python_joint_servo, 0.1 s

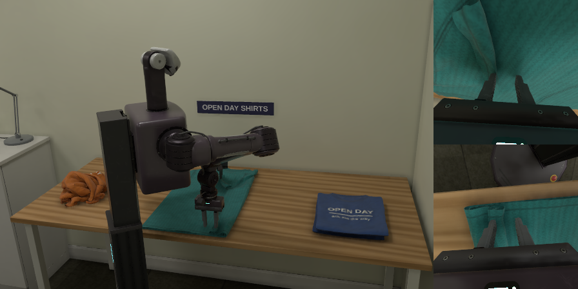R joints 88 -3 -118 116 -65 -14 151, 231 29 36, 0 0 -100, -82 57 0, 35. L joints -10 23 7 107 34 -94 42, 406 465 39, 8 37 -92, -97 22 0, 35. Torso joints 719. Base. Camera -227 -1483 938, 30 89 -33, 94 -33 -5
right.servo_j([1.532, -0.047, -2.065, 2.026, -1.135, -0.247, 2.640])
right.gripper.move(0.035)
left.servo_j([-0.175, 0.402, 0.116, 1.868, 0.590, -1.632, 0.731])
left.gripper.move(0.035)
torso.move(0.719)
base.move(0.000, 0.000, 0.000)

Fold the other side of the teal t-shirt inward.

right.servo_j([1.539, -0.072, -2.032, 2.043, -1.166, -0.234, 2.687])
left.servo_j([-0.226, 0.432, 0.120, 1.929, 0.605, -1.640, 0.744])
